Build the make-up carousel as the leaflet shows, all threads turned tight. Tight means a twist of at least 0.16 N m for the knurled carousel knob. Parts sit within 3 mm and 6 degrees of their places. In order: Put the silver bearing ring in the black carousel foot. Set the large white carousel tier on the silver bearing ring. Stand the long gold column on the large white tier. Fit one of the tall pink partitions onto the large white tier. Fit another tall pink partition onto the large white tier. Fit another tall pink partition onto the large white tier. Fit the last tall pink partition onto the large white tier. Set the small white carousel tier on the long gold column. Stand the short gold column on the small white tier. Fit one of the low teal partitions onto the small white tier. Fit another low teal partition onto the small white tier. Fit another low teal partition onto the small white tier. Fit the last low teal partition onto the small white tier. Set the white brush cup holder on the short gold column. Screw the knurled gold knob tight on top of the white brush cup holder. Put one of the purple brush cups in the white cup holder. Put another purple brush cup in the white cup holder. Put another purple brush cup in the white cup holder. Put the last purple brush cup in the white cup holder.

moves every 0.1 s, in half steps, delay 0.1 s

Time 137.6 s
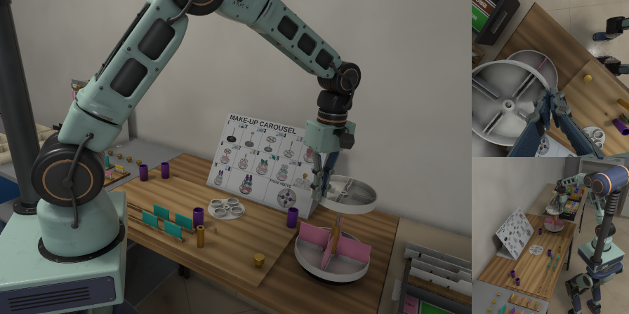C524 R556599426501600500409500460003e483490395

hold
R501506502
R501506502501498502500
hold
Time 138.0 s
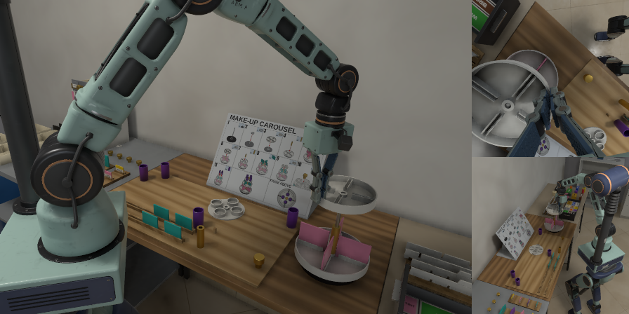C524 R556600426501600500409501459003e483490395

R501504502
hold
R501496502
R501490502
R500492500
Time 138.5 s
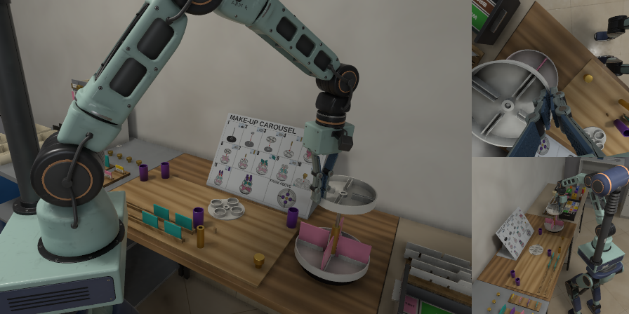C524 R556599426501600500409501459003e483490395

R501496497
R501504497
R500512500
R500510500
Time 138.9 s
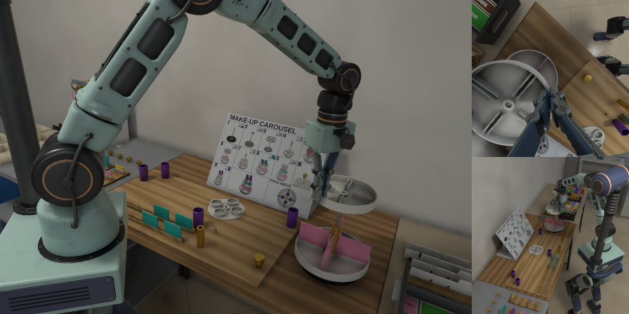C524 R556599425501600501409501459003e483490395

R500506500
hold
hold
R500498500
R500490500
